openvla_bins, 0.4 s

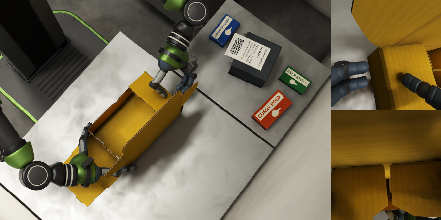R -153 107 1233, 55 -46 70, -75 -64 16, 126, tips 0 -85 139, 12 85 140, -12 87 137. L 20 -41 1221, -1 87 50, -79 29 -53, 42, tips 0 28 127, 12 -31 130, -12 -31 131. Base. Camera 2030, 1 -25 -97

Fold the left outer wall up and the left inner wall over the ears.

128 128 128 128 128 128 255 128 128 128 128 128 128 128 128 128 122 134 145 159 149 92 97 128 130 129 128 130 128 128 130 128 128 128 128
